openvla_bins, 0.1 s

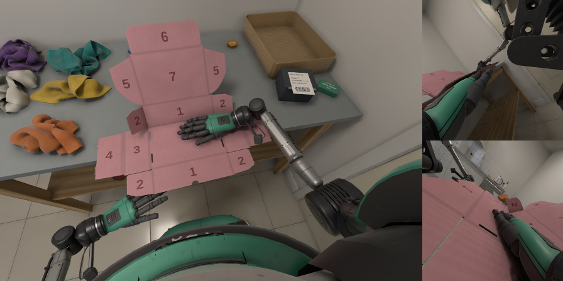R -20 2 648, -44 51 74, -88 -8 -46, 31, tips 55 104 75, 27 145 95, 4 155 100, -18 146 96, -40 123 86. L -189 226 566, 58 9 81, -64 66 39, 29, tips 56 -104 74, 27 -144 97, 5 -153 102, -17 -145 97, -39 -121 88. Base. Camera 1286, 2 -51 -86

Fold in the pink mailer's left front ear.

128 128 128 128 128 128 42 128 128 128 128 128 128 128 127 128 128 128 128 128 128 128 140 125 129 129 128 127 77 128 128 128 128 128 128 128 128 128 128 128 128 128 128 128 128 128 128
